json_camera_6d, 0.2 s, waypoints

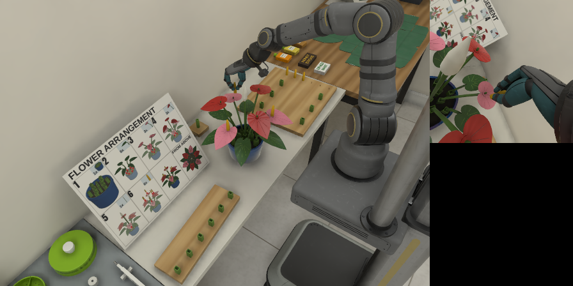R 68 -191 1173, 4 63 78, -98 -13 16, 2, tips 12 31 104, 18 44 105, 3 47 105. Base. Camera 980, -7 -67 -74
{"arm": {"position": [0.068, -0.191, 1.173], "rotation": [-0.196, 0.767, -0.610, -0.980, -0.126, 0.156], "gripper": 0.002, "thumb": [0.012, 0.031, 0.104], "index": [0.018, 0.044, 0.105], "middle": [0.003, 0.047, 0.105]}, "base": [0.000, 0.000, 0.000]}

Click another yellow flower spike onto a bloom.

{"arm": {"position": [0.061, -0.181, 1.168], "rotation": [-0.189, 0.766, -0.614, -0.981, -0.125, 0.146], "gripper": 0.000, "thumb": [0.013, 0.035, 0.102], "index": [0.018, 0.042, 0.105], "middle": [0.003, 0.044, 0.104]}, "base": [0.000, 0.000, 0.000]}
